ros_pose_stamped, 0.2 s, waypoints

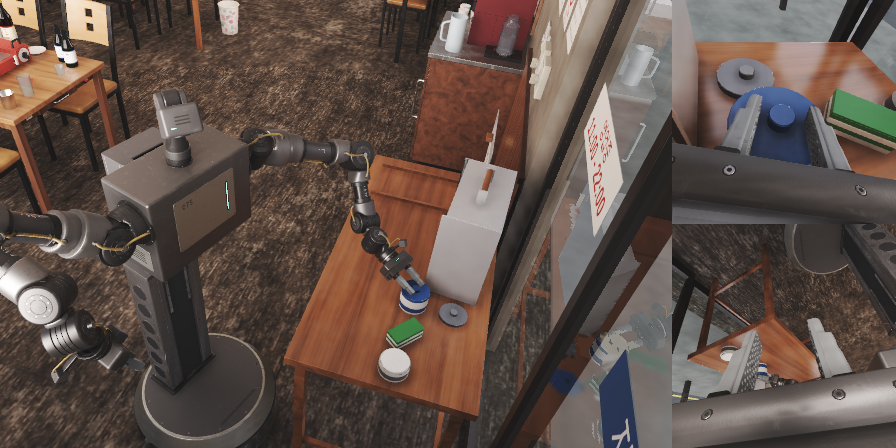R 300 -410 390, 0 44 -90, -100 1 0, 46. L 607 442 88, 92 -14 -37, -15 -99 0, 43. Base. Camera 1003 -757 1411, -39 64 -66, 82 57 7
right_pose: {position: {x: 0.3001, y: -0.4099, z: 0.3899}, orientation: {x: -0.686, y: 0.691, z: 0.162, w: 0.160}}
right_gripper: {position: 0.0462}
left_pose: {position: {x: 0.6069, y: 0.4424, z: 0.0876}, orientation: {x: 0.825, y: -0.063, z: 0.560, w: 0.045}}
left_gripper: {position: 0.0430}
base: {forward: 0.0000, left: 0.0000, turn_left: 0.000}

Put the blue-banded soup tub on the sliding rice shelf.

right_pose: {position: {x: 0.3007, y: -0.4094, z: 0.3898}, orientation: {x: -0.686, y: 0.691, z: 0.162, w: 0.160}}
left_pose: {position: {x: 0.6068, y: 0.4434, z: 0.0865}, orientation: {x: 0.827, y: -0.062, z: 0.557, w: 0.046}}
left_gripper: {position: 0.0030}
